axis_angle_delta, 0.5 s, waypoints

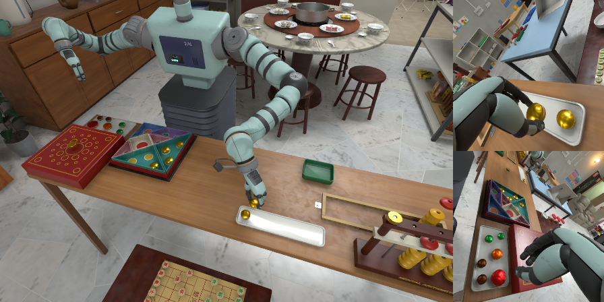R 298 -403 221, -1 0 -100, 63 77 -1, 12, tips 13 27 104, 18 52 105, 3 52 105. L 588 438 77, 1 0 -100, -54 -84 -1, 15, tips 12 -20 105, 13 -59 106, 6 -37 55. Base. Camera 1029 500 727, -68 -23 -70, -32 95 -1

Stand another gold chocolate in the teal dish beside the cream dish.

right position: 0.0 0.0 0.0; gripper: 1.2; thumb: 0.0 0.0 0.0; index: 0.0 0.0 0.0; middle: 0.0 -0.1 0.0
left position: -4.8 -17.9 0.9; rotation: 0.00 0.04 -1.00 21.9; gripper: 0.1; thumb: 0.0 -0.7 -0.1; index: 0.1 0.8 -0.2; middle: 0.0 0.0 0.0
base: 0.0 0.0 0.0
